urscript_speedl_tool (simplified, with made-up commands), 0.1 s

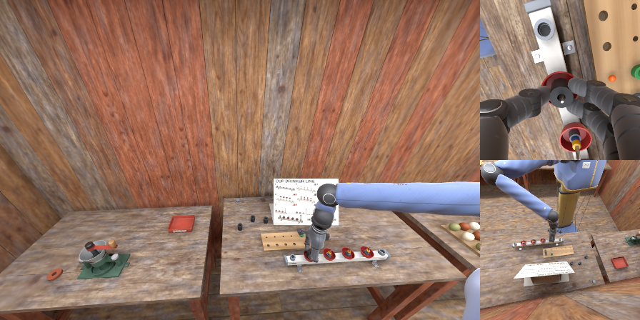R 347 789 461, 2 100 1, 27 -1 96, 19, tips 0 -22 176, 15 20 178, -15 19 178. Base. Camera 888, 0 50 87, 100 0 0

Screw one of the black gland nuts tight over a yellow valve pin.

speedl(in_tool([0.003, -0.002, -0.001, 0.00, 0.01, -0.08]), a=5)
rq_move(247)
set_thumb([0.000, -0.049, 0.028])
set_index([0.000, 0.037, 0.011])
set_middle([0.000, 0.043, 0.018])
set_base([0.000, 0.000, 0.00])
